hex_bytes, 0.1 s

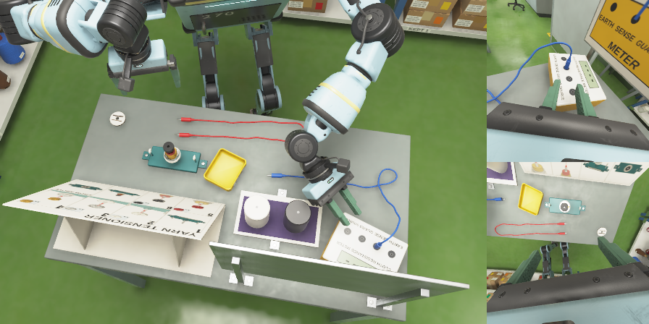R -234 798 517, 0 100 0, -99 0 -15, 110. L 225 979 261, 57 47 -67, -75 -4 -66, 30. Camera 1080, -3 92 38, 100 3 0

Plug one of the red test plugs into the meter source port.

8128FE85680080080000078D8256E9836740791BB1
